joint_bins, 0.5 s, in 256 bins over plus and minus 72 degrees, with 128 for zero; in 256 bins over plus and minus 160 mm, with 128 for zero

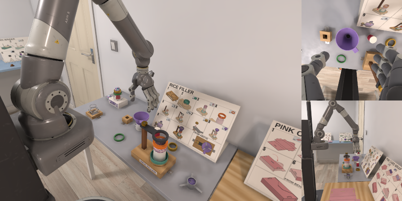R joints -8 21 -15 120 -3 46 68, 507 -41 203, -1 0 -100, -5 -100 0, 117, tips 0 -71 176, 30 70 178, 0 69 178, -30 70 178. Torso joints 808. Camera -120 -501 654, 73 47 -49, 56 -83 3

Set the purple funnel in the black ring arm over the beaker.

133 145 138 125 134 110 110 197 128 128 128 128 128 128 128 128 128 128 128 128 128
